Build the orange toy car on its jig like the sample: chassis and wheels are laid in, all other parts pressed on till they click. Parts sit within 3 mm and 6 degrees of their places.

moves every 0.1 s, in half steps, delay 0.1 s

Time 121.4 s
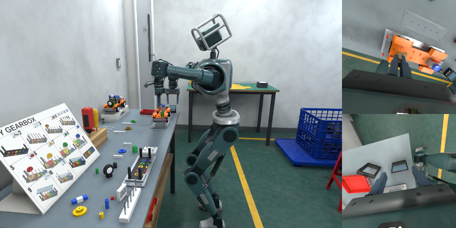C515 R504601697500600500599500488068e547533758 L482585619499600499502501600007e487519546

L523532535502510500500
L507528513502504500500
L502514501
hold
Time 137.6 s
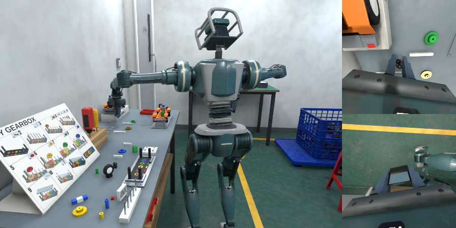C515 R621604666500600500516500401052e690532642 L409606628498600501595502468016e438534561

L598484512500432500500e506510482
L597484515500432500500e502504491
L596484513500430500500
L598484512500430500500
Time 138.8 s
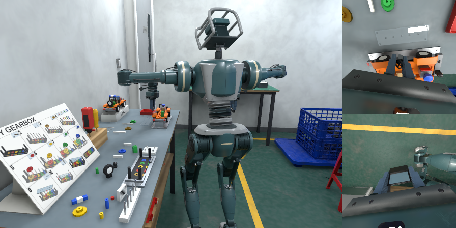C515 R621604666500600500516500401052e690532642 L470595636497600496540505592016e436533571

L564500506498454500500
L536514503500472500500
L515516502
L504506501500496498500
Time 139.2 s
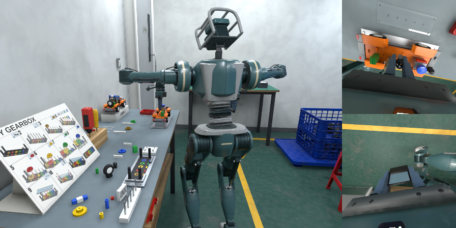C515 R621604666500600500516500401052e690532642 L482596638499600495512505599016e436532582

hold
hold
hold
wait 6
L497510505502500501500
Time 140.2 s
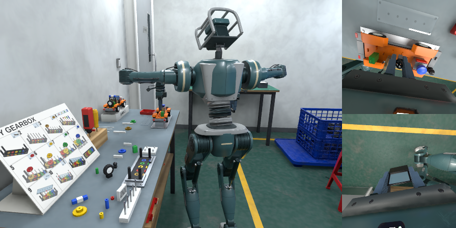C515 R621604666500600500516500401052e690532642 L482596638499600495512505599016e436533582

L494518510502498501500
L496520509
L499514504
L500510500
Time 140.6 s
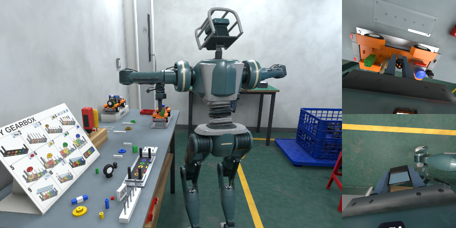C515 R621604666500600500516500401052e690532642 L481600639499600496511504599016e436533583

L500508500
L500508500
L500508500
Re500500502 L500506500e500494502
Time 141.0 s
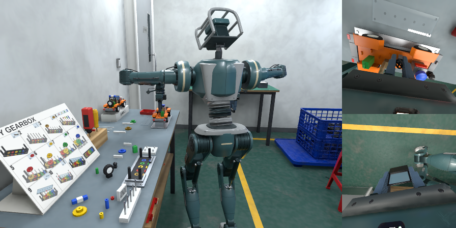C515 R621604666500600500516500401052e690532642 L481601639499600496511504599016e436533583

L500506500
hold
hold
hold
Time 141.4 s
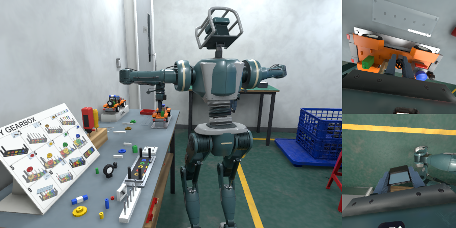C515 R621604666500600500516500401052e690532642 L481601639499600496511504599016e436532584

hold
L500512498
L500520498
L500528498
L500534498
L500534498
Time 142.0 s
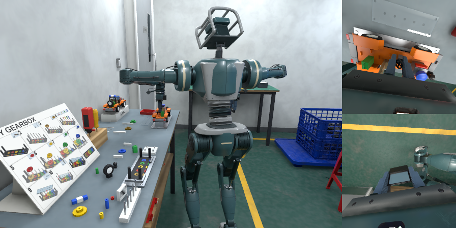C515 R621604665500600501516500401052e690532642 L481602639498600497511503599016e436533584

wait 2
L500532498
L500520498
L500508498
L500506498
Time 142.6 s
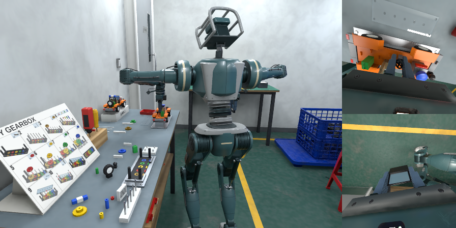C515 R621605665500600500516500401052e690532642 L481602639498600497511503599016e436533584

hold
hold
hold
L500506500500500500510
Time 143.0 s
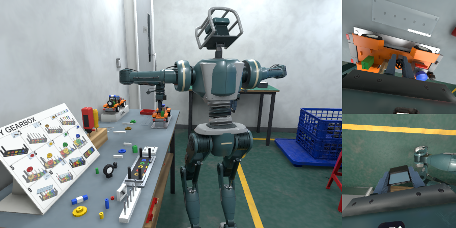C515 R621604666500600500516500401052e690532642 L481602639499600496511504599016e436533583

L500506500500500500506
L500504500
hold
R498496500 L500494500
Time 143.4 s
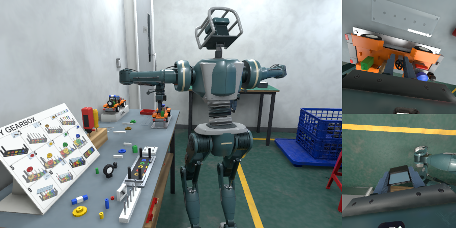C515 R621604666500600500516500401052e690532642 L481602639499600496511504599022e436533584

R492476500500498500500 L500470500
R477454500500494500500 L500440500
R445452502500488500500 L498414500
R414460503500480500500 L492404502500506500500
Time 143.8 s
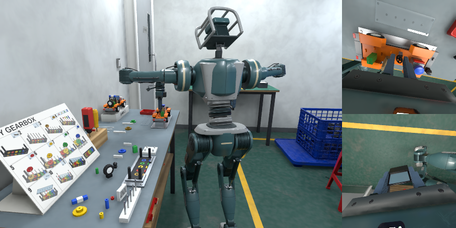C515 R617598666500600501519500402052e689530644 L481594639499600496511504599022e436532582

R396472504500476500500e414480584 L473430507500528500500
R389476503500474500500e403478580 L453464510500552500500
R389478501500474500500e398482571 L441490511500564500500
R389478503499474502500e395484558 L438500510500564500500
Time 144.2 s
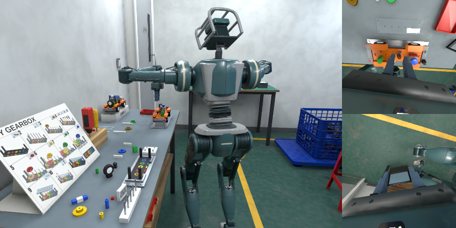C515 R598592666501600500534500406052e672526660 L476581640498600497530503595022e436531579

R389480503499474502500e391488549 L438504510500566500500
R389480503500474502500 L437504512500568500500
R389476503500476502500 L439502511502568500500
R391478503500476500500 L439502511502566500500
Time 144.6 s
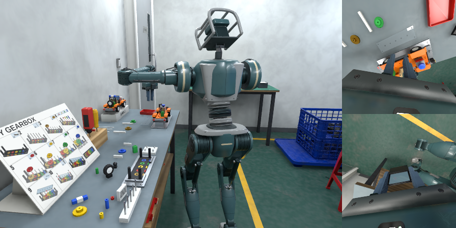C515 R572587667500600500553500415052e649524671 L461581643497600498575503567022e436532574

R391480503500474500500 L439502511502566500500
R391480503500474502500 L439502511500566500500
R391478503500474502500 L441502511500566500500
R391478503500474502500 L441502511500568500500
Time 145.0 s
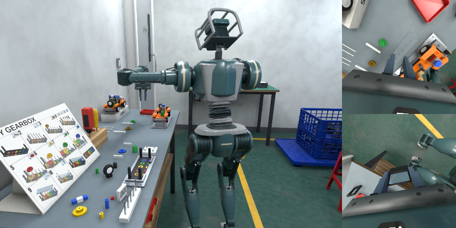C515 R549583667501600500568499426052e626522674 L449582645497600499597503525022e436532572

R395480502500476502500 L441502511500568500500
R403484502500478502500 L441502511500566500500
R431498503500484500500 L441502511500566500500
R462512504500492500500 L438502510500566500500
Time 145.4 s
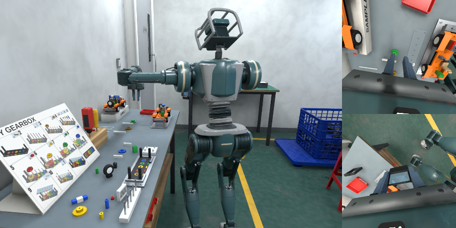C515 R527579667500600499579499439052e604522671 L436582647498600500597502477022e436532572

R486514502 L438502510500568500500
L441502511500566500500
L443502510500564500500e498492517
L447504509500560500500e500490516
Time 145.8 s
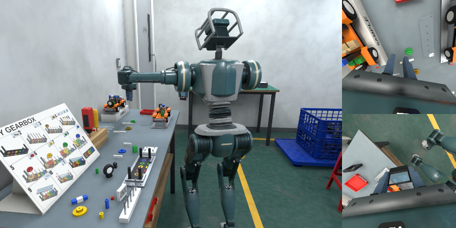C515 R524581668500600499581499441052e599524669 L423582649499600501576501435022e436532574

R500502502 L462514506500542500500
L480524503500524500500
L492518502
hold
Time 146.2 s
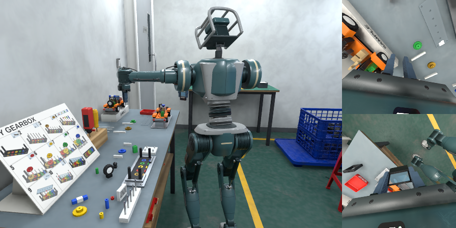C515 R524581668500600499581499441052e599523669 L416586650500600501555501417022e436531577

hold
hold
B501500504
B502499514
B503498529
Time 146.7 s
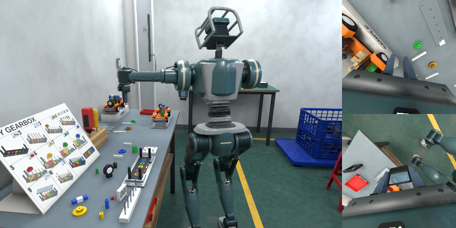C515 R524581668500600499581499441052e599523669 L416586650499600501556501417022e436531577

B505497544
B507496556
B508495565
R500500500 B509495572
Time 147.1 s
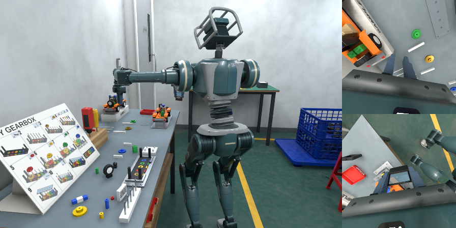C515 R516581665500600499586499449052e589523674 L410586636499600501563501423022e438531563

B509495575
B509495574
B509495569
B508496560
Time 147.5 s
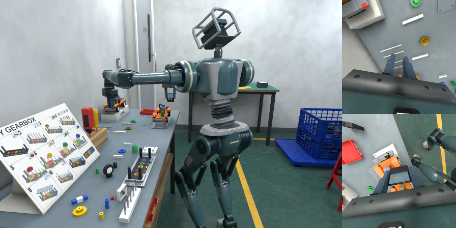C515 R498581653501600499596499471052e569523679 L402586601499600501580501440022e445531539

B506497550
B504498537
B502498521
hold
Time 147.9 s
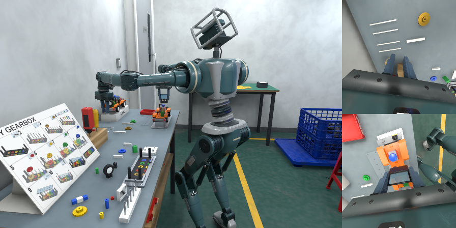C515 R488581644501600500599499485052e554523680 L401586578499600501588501453022e453531523

hold
hold
hold
hold
